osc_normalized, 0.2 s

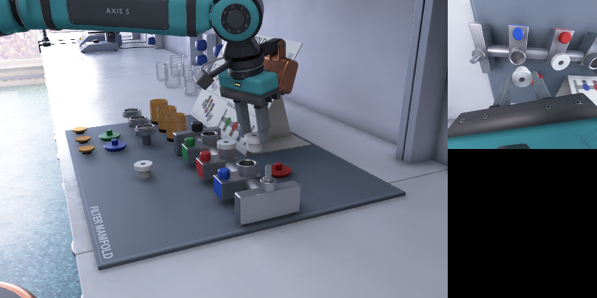R 747 -330 136, 17 6 -98, -32 95 0, 39. Base. Camera 410 -1029 391, 34 87 -35, 93 -37 -2

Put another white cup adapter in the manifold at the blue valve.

[-0.034, -0.018, -0.058, -0.002, 0.007, -0.014, 0.46, 0.000, 0.000, 0.000]
